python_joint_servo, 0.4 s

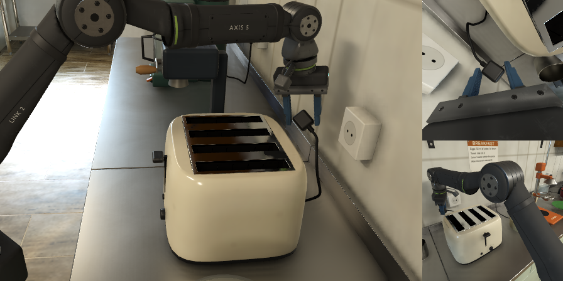R joints -57 50 40 -2 78 -51, 429 626 1065, 14 16 -98, -94 -30 -18, 52. Camera 739 -183 1455, -50 72 -48, 80 59 5
arm.servo_j([-1.003, 0.870, 0.702, -0.035, 1.360, -0.883])
arm.gripper.move(0.052)

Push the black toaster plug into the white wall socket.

arm.servo_j([-0.836, 0.722, 0.935, 0.367, 1.113, -0.603])
arm.gripper.move(0.042)
